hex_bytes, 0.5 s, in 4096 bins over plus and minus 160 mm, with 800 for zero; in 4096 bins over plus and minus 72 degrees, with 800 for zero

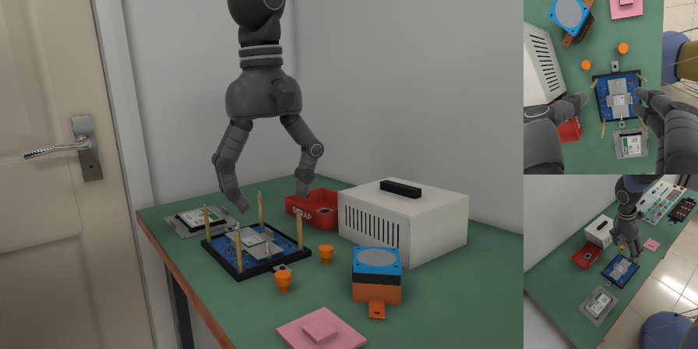R 1 164 529, 0 100 1, -95 0 -31, 76, tips 0 -50 176, 15 48 178, -15 49 178. Camera 277, -2 25 97, 100 8 0

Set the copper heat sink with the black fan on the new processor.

CCE4EE8597FE7FBAE67EE800800800800800800800800800
